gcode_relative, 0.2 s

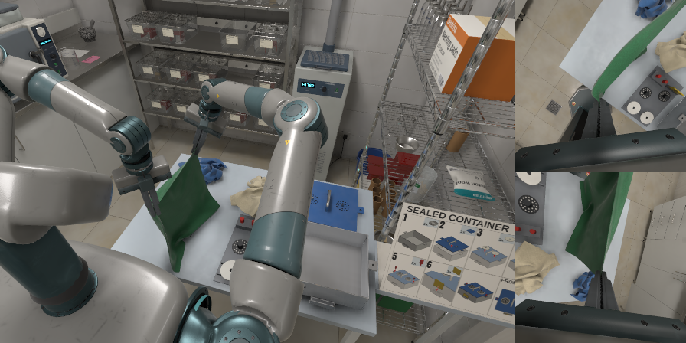R 673 130 270, -1 37 -93, -2 93 37, 2. L 385 127 270, 0 0 -100, 72 -70 0, 3. Base. Camera -52 -285 912, 71 19 -68, 27 -96 2

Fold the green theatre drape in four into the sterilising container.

T1 G91 G1 X-0.3 Y14.0 Z-13.0 A1.0 B0.0 C0.0 S3.0
T2 G91 G1 X-0.2 Y14.5 Z-13.3 A0.0 B0.0 C0.0 S3.3
